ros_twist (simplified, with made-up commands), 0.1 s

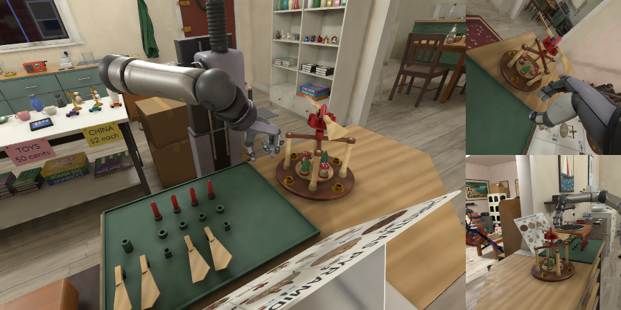R 505 -117 201, -2 2 -100, 8 100 2, 32, tips 12 17 105, 20 61 106, 5 61 105, -9 34 55. Base. Camera 869 -360 485, -76 35 -54, 46 89 -7

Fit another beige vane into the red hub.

twist: {linear: {x: 0.015, y: -0.217, z: -0.179}, angular: {x: -0.04, y: -0.05, z: 0.09}}
gripper: {position: 0.032}
thumb: {thumb_x: 0.000, thumb_y: 0.000, thumb_z: 0.000}
index: {index_x: 0.000, index_y: 0.000, index_z: 0.000}
middle: {middle_x: 0.000, middle_y: 0.000, middle_z: 0.000}
ring: {ring_x: 0.000, ring_y: 0.000, ring_z: 0.000}
cmd_vel: {linear: {x: 0.000, y: 0.000}, angular: {z: 0.00}}
